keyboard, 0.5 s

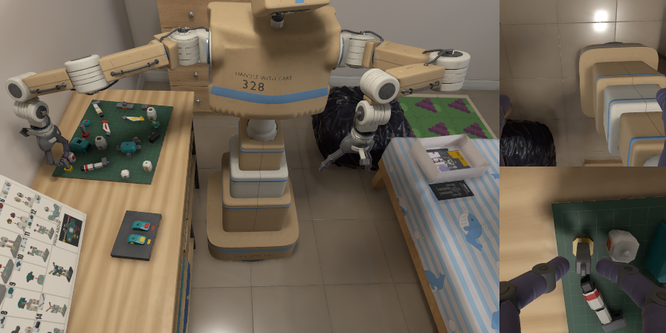R -604 934 722, 0 100 0, 15 0 99, 23, tips 0 -20 146, 0 20 146. L 354 787 620, 0 100 0, -100 0 -6, 126, tips 0 75 146, 0 -74 147. Base. Camera 1784, 5 79 61, 100 -7 0

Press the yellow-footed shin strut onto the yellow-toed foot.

R> f8 x7 thumb 0 4 0 index 0 -4 0
